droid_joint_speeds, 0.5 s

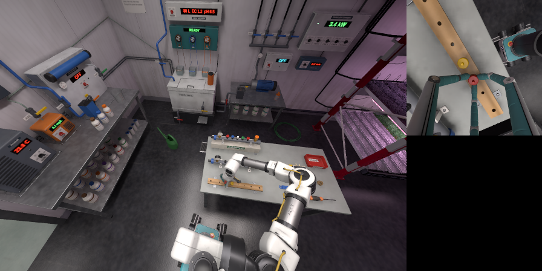R joints 94 27 -121 100 -92 61 124, 441 -47 26, 0 0 -100, -63 78 0, 20, tips 0 -19 199, 13 7 200, -14 8 199. Torso joints 458. Base. Camera 51 16 1115, 58 18 -80, 30 -96 0

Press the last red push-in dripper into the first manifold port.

[0.08, -0.03, 0.05, -0.11, 0.15, 0.07, -0.14, 0.97, 0.000, 0.000, 0.000, 0.000, 0.000, 0.000, -0.002, 0.000, 0.001, 0.003, 0.000, 0.000, 0.000]
